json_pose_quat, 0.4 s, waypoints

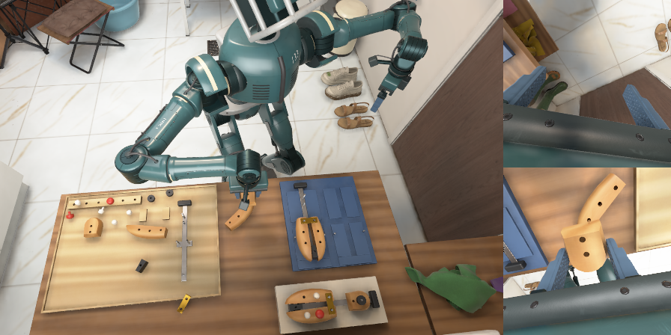R 361 -249 893, -2 0 -100, -43 -90 1, 53. L 317 322 981, -1 0 -100, -39 92 0, 110. Base. Camera 666 -434 1756, -39 25 -89, 51 86 2
{"right": {"position": [0.361, -0.249, 0.893], "rotation": [0.002, 0.975, -0.221, -0.012], "gripper": 0.053}, "left": {"position": [0.317, 0.322, 0.981], "rotation": [0.004, 0.199, -0.980, 0.000], "gripper": 0.110}, "base": [0.000, 0.000, 0.000]}

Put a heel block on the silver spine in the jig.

{"right": {"position": [0.419, -0.111, 0.891], "rotation": [-0.001, 0.975, -0.220, -0.014], "gripper": 0.044}}
